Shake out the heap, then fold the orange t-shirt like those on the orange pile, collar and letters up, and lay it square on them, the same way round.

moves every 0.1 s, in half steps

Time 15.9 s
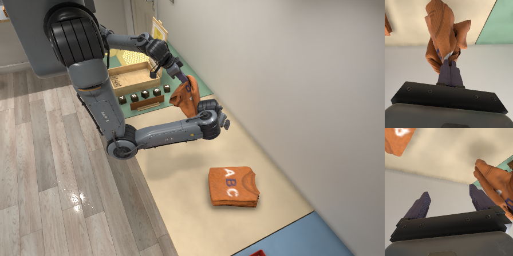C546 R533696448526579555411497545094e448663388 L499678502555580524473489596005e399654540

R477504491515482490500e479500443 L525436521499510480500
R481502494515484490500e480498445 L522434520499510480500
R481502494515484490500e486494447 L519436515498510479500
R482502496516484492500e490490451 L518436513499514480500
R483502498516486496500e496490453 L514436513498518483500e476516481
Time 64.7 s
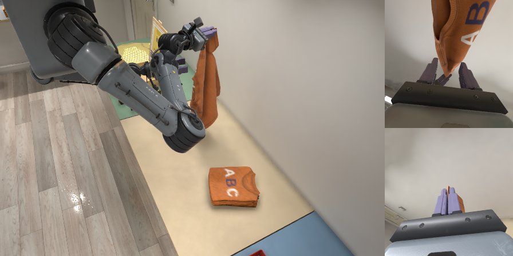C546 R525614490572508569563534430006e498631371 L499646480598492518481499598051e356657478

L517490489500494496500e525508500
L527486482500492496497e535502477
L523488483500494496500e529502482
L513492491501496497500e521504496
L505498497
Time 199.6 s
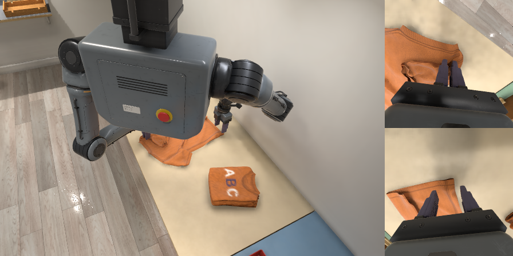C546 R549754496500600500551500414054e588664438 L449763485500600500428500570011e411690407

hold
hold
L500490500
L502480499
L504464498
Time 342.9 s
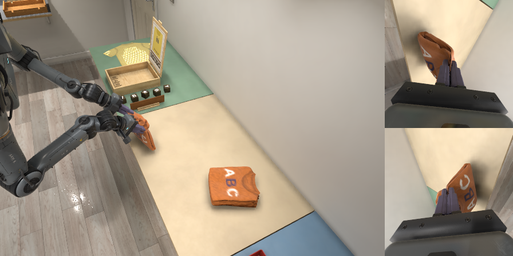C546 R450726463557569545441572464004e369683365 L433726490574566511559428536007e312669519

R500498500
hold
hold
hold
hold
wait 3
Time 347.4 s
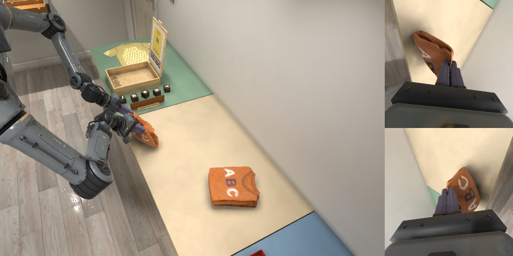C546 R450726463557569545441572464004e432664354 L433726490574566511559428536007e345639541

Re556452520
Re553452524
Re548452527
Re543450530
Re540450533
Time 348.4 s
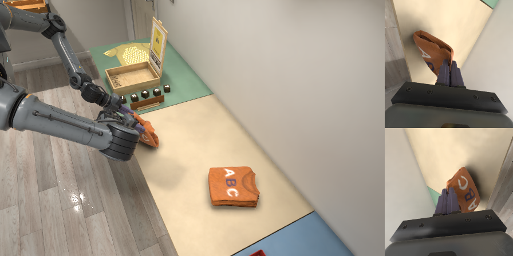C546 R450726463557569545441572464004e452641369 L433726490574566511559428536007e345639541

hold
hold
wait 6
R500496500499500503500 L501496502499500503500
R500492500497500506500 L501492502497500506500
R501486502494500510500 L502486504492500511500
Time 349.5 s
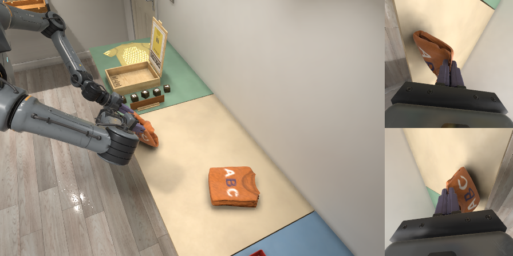C546 R450725463554572544439570463004e452642366 L433725490572569510561430537007e345638542

R500480504490500514500 L504480503490502516500
R502476504487502518500 L504474503490502519500
R505474502488502520500 L504472503489500522500
R505474502487500523500e466542504 L502472504487500523500
R505474502487500523500e469536527 L504470503485500524500
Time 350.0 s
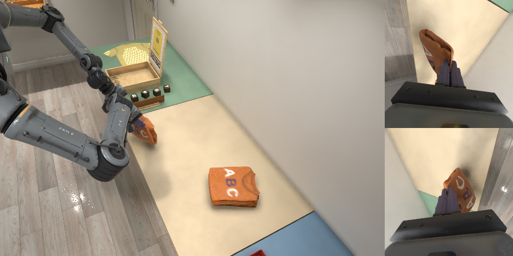C546 R451718464540585535427552456004e444653361 L434718491559581501573447544007e344633545

R504476503484500522500 L503470505486500525500
R503478501484500522500 L502474504486500525500
R501476502485500524500e501492558 L503474501487500523500
R501476502487500523500e525464557 L502474499487500523500
R502478504488500520500e546438548 L502476499489500522500
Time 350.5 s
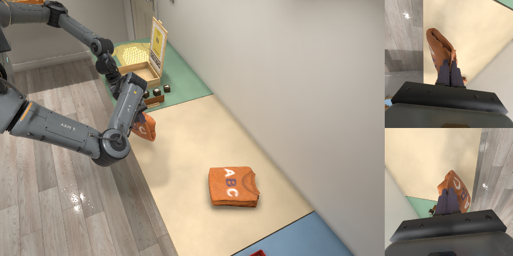C546 R451712464521595524418531451004e442654374 L435710492540591490582470549007e351627545

R501482502489500517500e547430539 L502478499490500519500
R502488499490500512500e532446526 L500484500491500514500
R500492500493500508500e517468516 L500492500495500507500
Re508486507
hold
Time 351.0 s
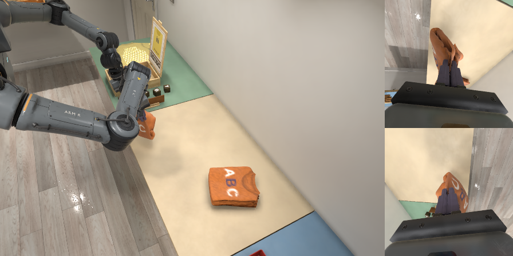C546 R451709464513597518416521450004e450642380 L435707492532594485584479551007e354624544

hold
R500500500
hold
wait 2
R507500501 L506500499
R514500502e509486495 L513500500501502502500
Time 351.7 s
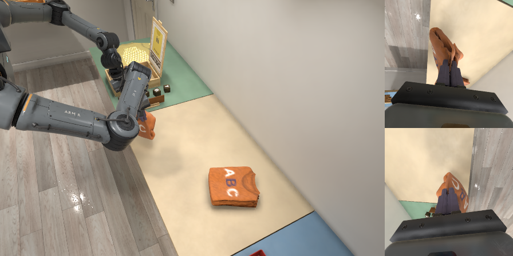C546 R452709464513597518416521449004e450642380 L436707492532594485584479550007e355625544

R528502501502502499500e515474494 L525500500502502499500
R539502502503502496500e519470493 L536502499504502498500
R546506501503502496500e517472493 L543506500504502498500
R550506501503502496500e511482494 L549506499504502498500
R552508500503502496500e505492493 L547508500505502497500
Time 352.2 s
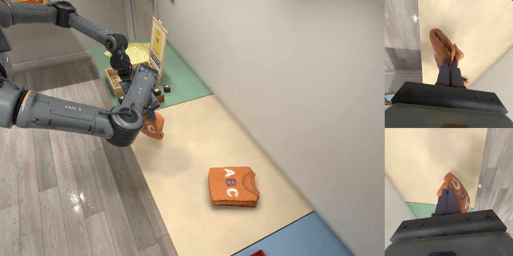C546 R464711465517597519416524451004e454635379 L447708492533594488585476548007e363625540

R547512500503504496500e503496494 L547512500504502495500
R544514502503504496500 L546512501503502496500
R544514502503502496500 L544512502504502498500
R544518502503502494500 L547514503504502495500
R541522501503502494500e495514494 L549520504505502493500
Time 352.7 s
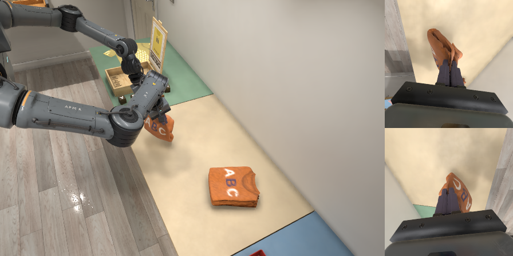C546 R477715465521595521416529454004e454635378 L460713492536593491585471545007e371626533

R538528500503504494500 L548526506505502493500e526506473
R538534500504504491500 L548530506503502492500e525510471
R534536500504502491500 L544532506503502492500e520512474
R527538500505502493500 L533536503503502494500
R516536496505502493500 L519536497504502491500
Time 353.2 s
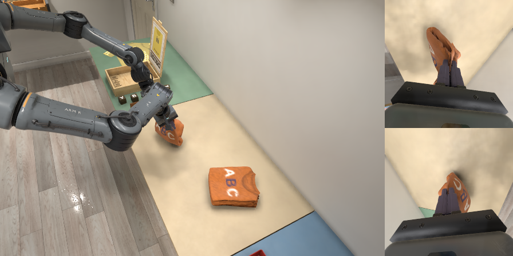C546 R486725465528593524417536458004e453639377 L472721493542590493583464542007e378629525

R507536492504502491500 L506536495506502490500
R492536489507500487500 L492536489507502487500
R480536483506500486500 L482536482506500486500
R472534481507500487500 L469538480507500487500
R471532484507500487500 L467534481507500487500
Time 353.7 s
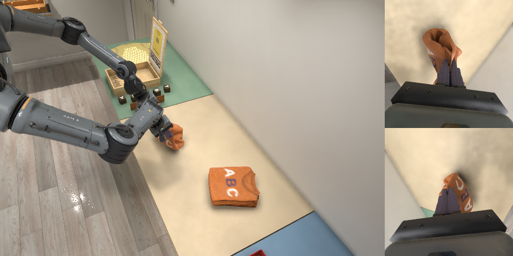C546 R482734461538588529422548460004e450644370 L467732489552585498579452539007e373636525

R471528484507500487500 L467530484504500487500
R469524484507500487500 L466526482505500488500
R468522483507500487500 L464526483505500488500
R468522483506500490500 L467524479505500488500
R468520483506500490500 L463524481505500488500e484510504
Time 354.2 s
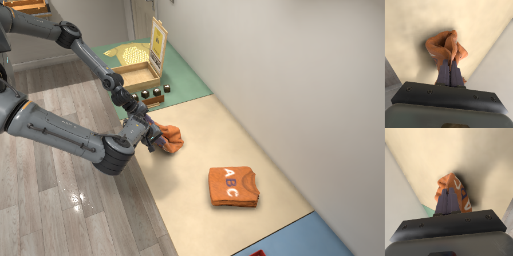C546 R473741457548581534427558463004e448648363 L457739484561579502573442536007e366642527

R467518484505500488500 L463522481505500488500e488510502
R467520484505500488500 L464522483505500488500
R467522484506500490500 L461524482505500488500
R467520484505500488500 L464522483507500487500
R468522485505500488500 L464524483508500489500
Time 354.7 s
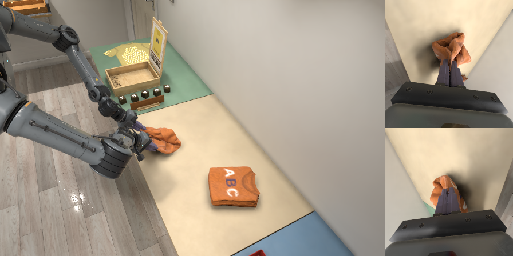C546 R464747452556574538434567466004e447650361 L447745479570572506566433533007e362647527

R468524485507500487500e494506519 L466526482505500488500
R469524484507500487500e493508526 L467528484505500488500
R469524484505500488500 L465528485505500488500
R465524485505500488500 L467526484505500488500e489532474
R465524485507500487500e475528522 L465526485507500487500e479540473
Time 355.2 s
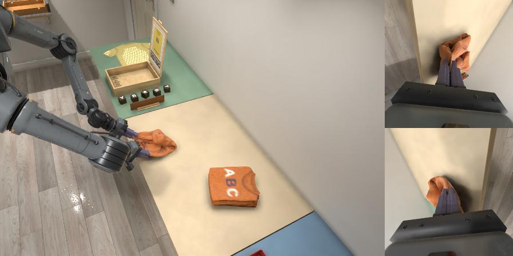C546 R455753448563565542442576470004e444653367 L438752475577563510559425530007e360654521

R468524485507500487500e467536515 L465528485507500487500e473544469
R467524484505500488500e461540511 L464528483507500487500e468546465
R467522484505500488500e455540510 L466524482507500487500e466544461
R469522484505500488500e454540506 L468522485505500488500e465540464
R474518489506500490500e454536503 L473518487504500491500e467536467
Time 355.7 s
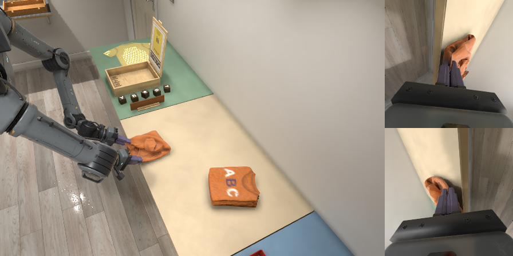C546 R446760443570556545450583475004e433663370 L428759470583554513550417525007e352666512

R482512491503500494500e466526500 L482512491503500494500e474526475
R488506495503500496500e477518499 L491508496502500495500e482518482
R496502497501500497500 L497504499e491510491
hold
R503500501
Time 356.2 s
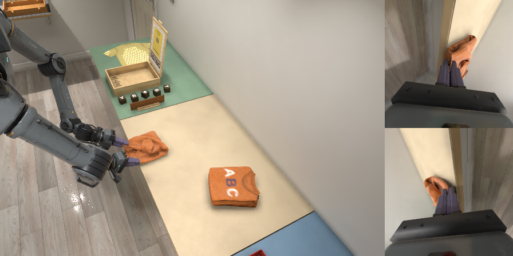C546 R444761442571553546452585476004e428667369 L427761469585552514548415524007e347670508

hold
hold
R500500500500500500510
R500500500500500500508
hold
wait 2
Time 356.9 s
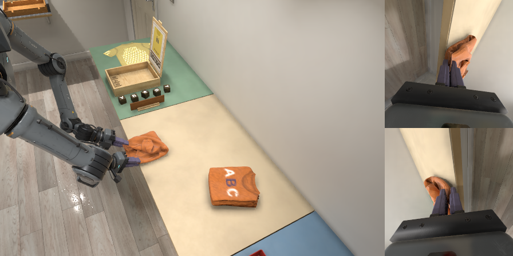C546 R444761442571553546452585476012e428667369 L427761469585552514548415524007e348670508

hold
R500500500500500500508
hold
hold
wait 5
R497500499
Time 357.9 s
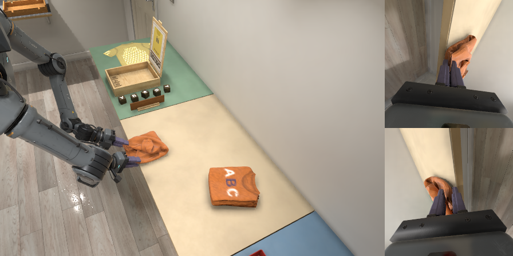C546 R444761442571553546452585476020e428667369 L427761469585552514548415524007e348670508

R493498495
R484498490e488508490
R470492482e481512481
R459488474500500500507e481514476
R467480479499500503500e492508472
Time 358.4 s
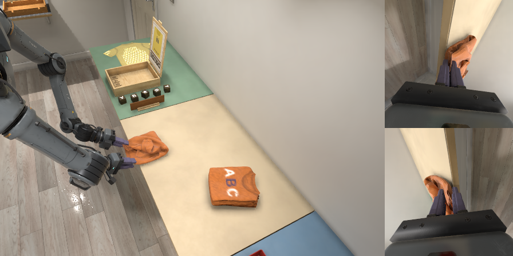C546 R438759438571553546452584476020e425669365 L427761469585552513548416524007e347669508

R478474489499500507516e505498466
R494466497496498513500e522482455
R501460502492496520510e537470445 L500500500
R508452507492496524500e546460445
R510450511492496524508
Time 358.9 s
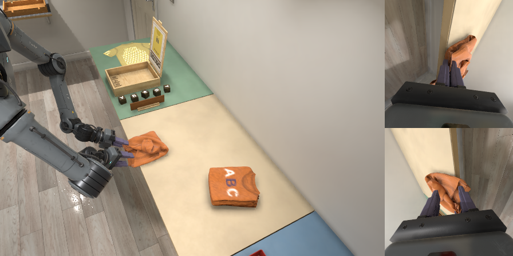C546 R436749438561566544441575470046e432664353 L426761469585552513548416524007e347670508

R514454513492496524500
R516462514492496524508
R523468517491498525500
R530472523492498524506
R535476524493498522500
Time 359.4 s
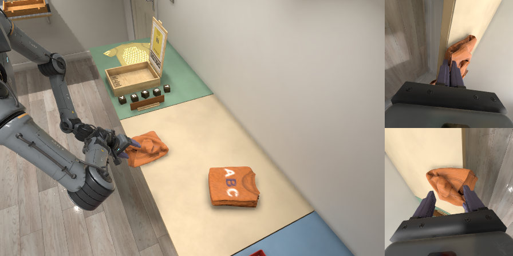C546 R441739443544581540427558464068e436656341 L426761469585552513548415524007e347670508

R536482522492498520500
R527488517494498514500
R516494510496498509500
R506498503
R501500502499500503503
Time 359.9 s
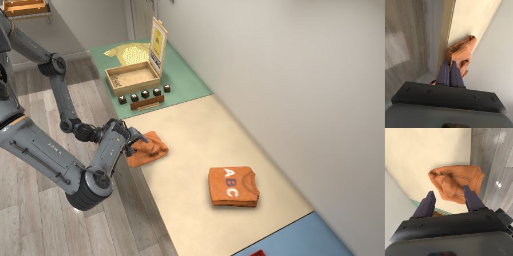C546 R448735446534587537421547460068e435658342 L427761469585552514548415524007e347670508

hold
hold
hold
hold
hold
hold
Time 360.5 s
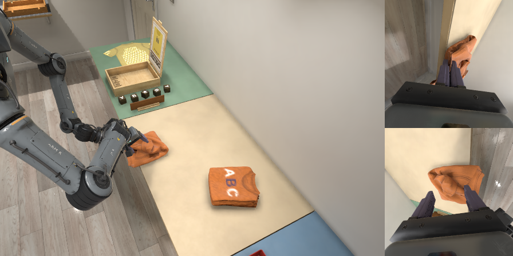C546 R448735446533587536421547460071e435659342 L426761469585552514548415524007e347670508

R499500503498502501500
R500502504498506501496
R501506511497512504500
R503508514497518506493
R501508520495522507500
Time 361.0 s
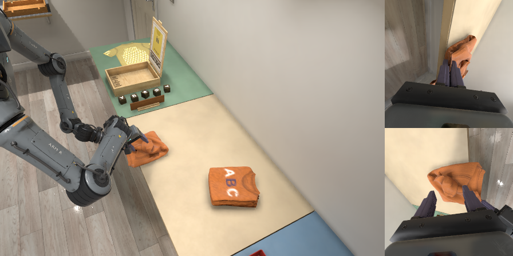C546 R448737449534589531416543468064e433662346 L427761469585552514548415524007e348670508

R501510520493526508497
R500510522493526508500
R502508521493526508496
R501510520493526508500
R499510521493526508497
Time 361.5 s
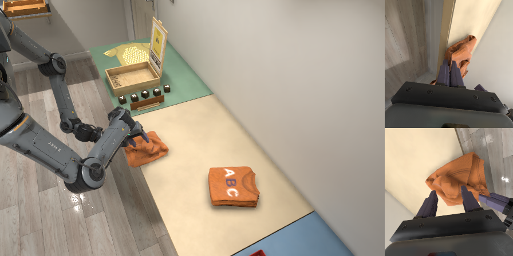C546 R448740455532593516407534488054e424670360 L427761469585552514548415524007e347670508

R500510522493526508500
R500508522493526508497
R500510522493526508500
R499510521496526509497
R500508522496526509500
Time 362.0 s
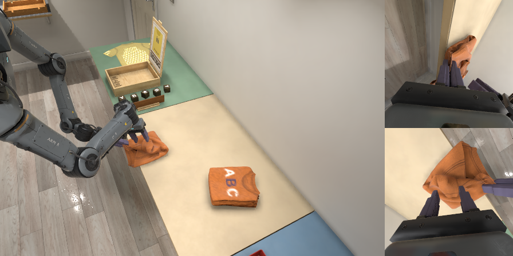C546 R448742461526596504404526510048e416674375 L426761469585552514548415524007e347670508

R499508521493526508497
R498508522494524505500
R498506517494520505500
R499504512496514505500
R500502509499508503500
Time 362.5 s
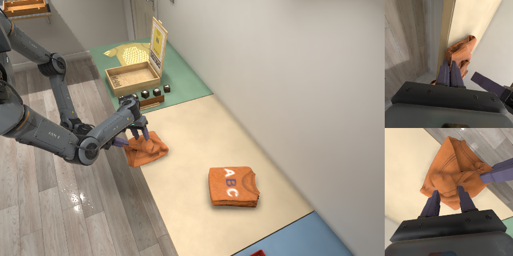C546 R448744466520598494406521527045e413673387 L426761469585552514548415524007e347670508

R501502502
hold
hold
hold
R503500501499496503500
R505500502499492503497
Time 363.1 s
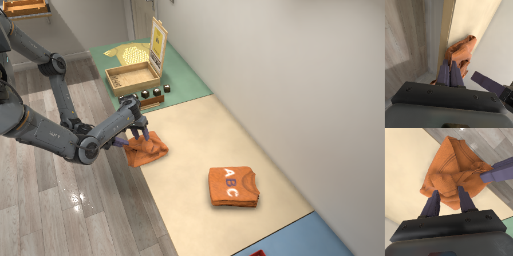C546 R448744466519598494406520526045e413672388 L426761469585552514548415524007e347670508

R508500503500486504500
R511502503500480509500
R513500504500474513500e516484518
R514500506498470514495e521480523
R514502506498470514500
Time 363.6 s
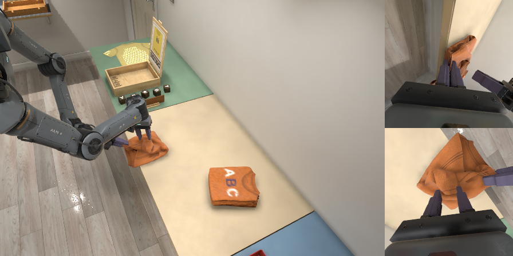C546 R451744467511599497401512506037e416669391 L427761469585552514548415524007e347669508

R513504502498470514500
R511502503500470513500
R509502504500470513496
R508504503498468513500
R507506501498470513500
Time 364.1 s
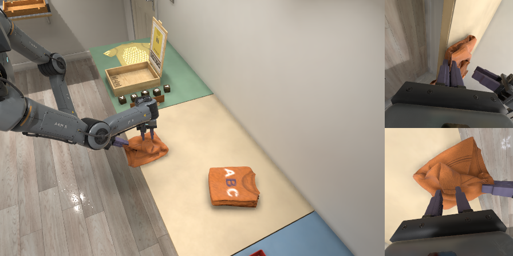C546 R454746468499600497403499476033e422663398 L426761469585552514548415524007e347669508

R505504502498470514500
R503506501500472513500
R504514503500482509500
R501522502500490504497
R501528502500496500500
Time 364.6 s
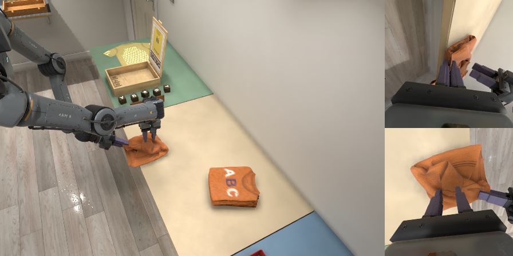C546 R455749468490599496410489457033e426655405 L427761469585552514548415524007e347669508

R504532498
R502524499
R501514502500500500494
R498508501
R497502499500500500492
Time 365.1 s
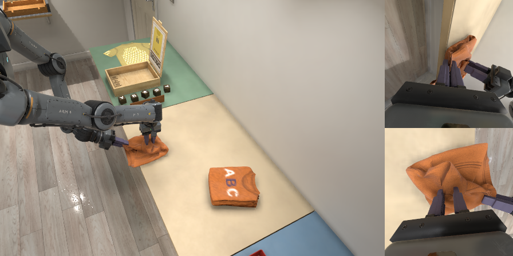C546 R455754468490599495411489456024e425653408 L427761469585552514548415524007e347669508

hold
R499500498500502500495
hold
R497500499500500500496
R497500499
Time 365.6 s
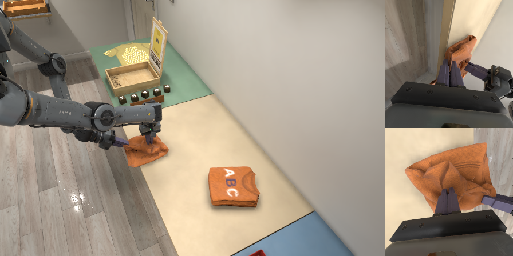C546 R455754468490599495410489457003e425654408 L426761469585552514548415524007e347669508

R497500499500500500505
R499500498
hold
hold
R500500500500500500495
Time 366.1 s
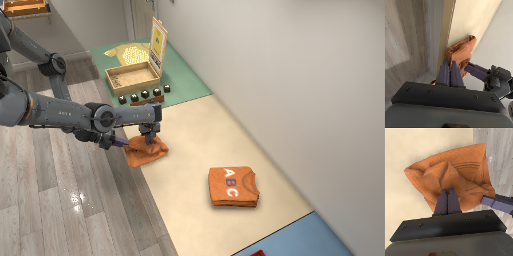C546 R455754468490599495410489457007e425654407 L426761469585552514548415524007e347669508

R498500501
hold
hold
R499500498
hold
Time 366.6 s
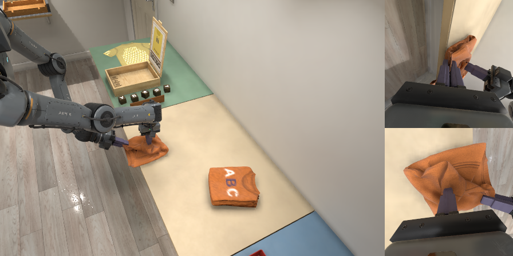C546 R454754468490599495410489457000e425655407 L426761469585552514548415524007e347669508

hold
hold
hold
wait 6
R500498500e501508497 L500498500e500504504
Re503518492 Le501508511
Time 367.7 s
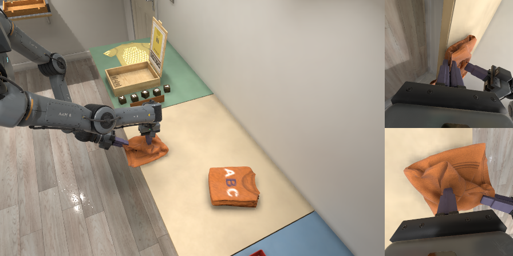C546 R454754468490599495410489457000e425655406 L426761469585552513548416524007e347670508

Re503528489 Le501512515
Re503532489 Le503516519
Re503536489 Le504520521
R500500500e503540492 Le503522523
Re502542495 Le503524523
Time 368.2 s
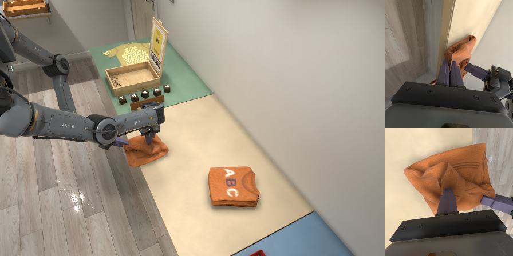C546 R454754468491599496410490457000e426665403 L426761469584552514548416524007e348674514

Re501540497 Le502524521
Re500538500 L500498500502500499500e504524521
Re502536504 Le503524519
Re501532506 Le503524519
Re502528508 L501502502e502522517
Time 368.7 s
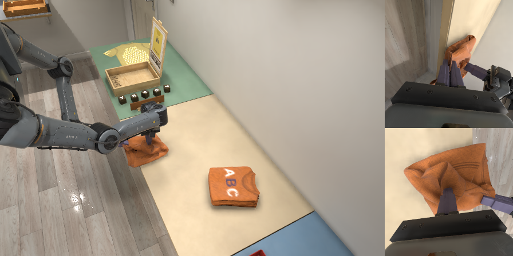C546 R454754468491599496410490457000e426676403 L426761469585552514548415524007e349681519

Re502522508 Le502518512
R500502500e502516508 Le503514510
Re501512506
L500502500
hold
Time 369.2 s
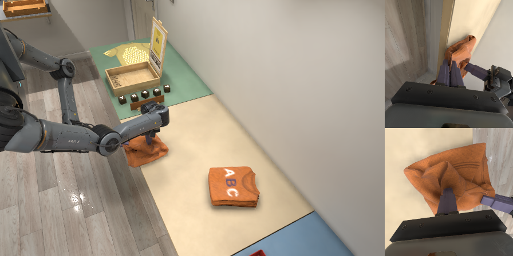C546 R454754468490599496410489457000e426680405 L426761469585551514548415523007e349684522

hold
hold
R500498500e491506505
R502494499499500503510e489504510
R502488499497500506508e490496516
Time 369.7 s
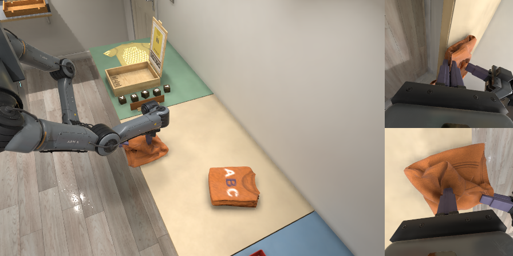C546 R454753468489599495410488457000e425681406 L426761469585551514548415523007e349685522

R504484498494500510514e492486524
R500484500494498514500e501478524
R500486500492498515515e512470523
R503486501490500516500e525460521
R501488502490500519516e531452520
